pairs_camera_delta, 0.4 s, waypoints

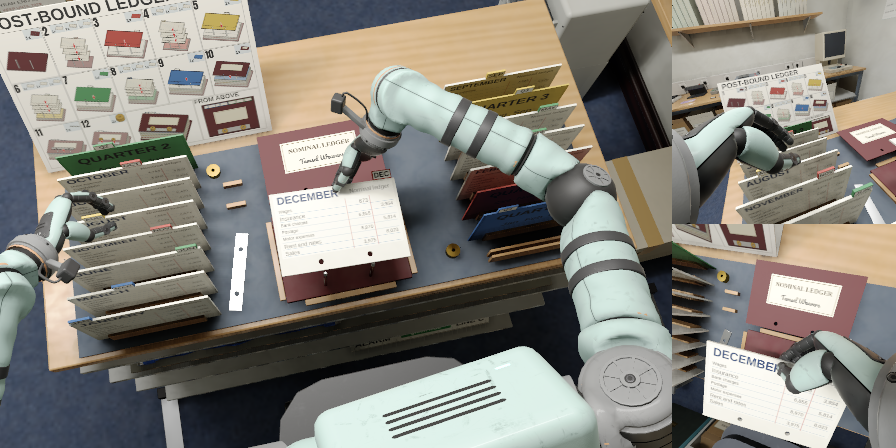R 2 -52 1071, -45 88 13, -1 -16 99, 0, tips 16 47 96, 17 56 106, 3 54 106. L -329 -9 951, 56 1 83, 29 93 -21, 13, tips 13 -27 105, 18 -52 105, 4 -52 105. Base. Camera 1132, 1 -33 -95

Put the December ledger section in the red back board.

R: position x=+3 y=+13 z=+6 rotation rx=+0.5 ry=+3.4 rz=-2.1 thumb thumb_x=+2 thumb_y=+11 thumb_z=-7 index index_x=+0 index_y=-8 index_z=-2 middle middle_x=+0 middle_y=-5 middle_z=-2 | L: position x=+0 y=+0 z=+0 rotation rx=-0.1 ry=+0.0 rz=+0.0 grip=+1 thumb thumb_x=+0 thumb_y=+0 thumb_z=+0 index index_x=+0 index_y=-1 index_z=+0 middle middle_x=+0 middle_y=+0 middle_z=+0 | base forward=+0 left=+0 turn_left=+0.0
